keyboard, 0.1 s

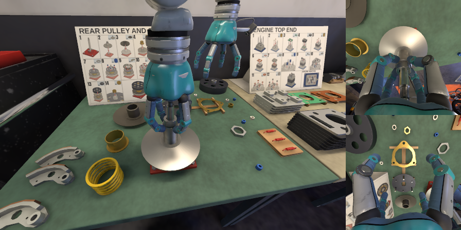R 138 117 399, 0 100 0, -59 0 -81, 118, tips 0 -66 123, 65 0 123, 0 65 123, -65 0 123. L -6 167 185, 1 100 -1, 79 0 62, 26, tips 0 19 122, 19 0 122, 0 -20 122, -20 0 122. Base. Head -9 38. Camera 271, 0 62 79, 100 0 0

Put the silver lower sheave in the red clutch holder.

R> x1 L> x15 thumb 0 19 16 index 23 1 27 middle 0 -23 28 ring -23 1 27
